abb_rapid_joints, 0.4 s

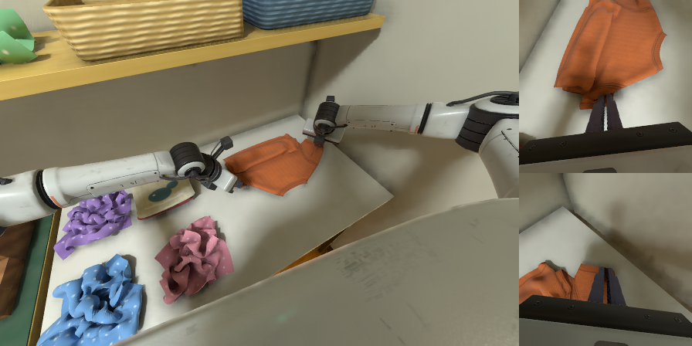R joints 77 57 -99 89 -131 68 93, 572 -450 809, 37 -38 -84, -72 -69 -1, 7. L joints 79 17 -101 92 -113 50 26, 493 -69 809, 25 -40 -88, -84 -54 0, 6. Torso joints 349. Base. Head -20 52. Camera 140 -25 1311, 58 -21 -79, -34 -94 0
T_ROB_R: MoveAbsJ [77.3,56.9,-99.0,88.7,-131.4,67.8,92.7], vmax, fine, tool0;
T_ROB_R: g_MoveTo 7.4;
T_ROB_L: MoveAbsJ [79.0,17.0,-101.4,92.0,-113.5,49.7,25.6], vmax, fine, tool0;
T_ROB_L: g_MoveTo 6.4;
Set_torso [349.3];
Set_base [0.0,0.0,0.0];
Set_head [-19.9,52.1];

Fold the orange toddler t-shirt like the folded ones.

T_ROB_R: MoveAbsJ [77.2,56.8,-99.0,88.3,-130.9,67.7,92.3], vmax, fine, tool0;
T_ROB_R: g_MoveTo 0.0;
T_ROB_L: MoveAbsJ [78.8,16.7,-101.7,91.8,-113.9,49.8,25.8], vmax, fine, tool0;
T_ROB_L: g_MoveTo 0.0;
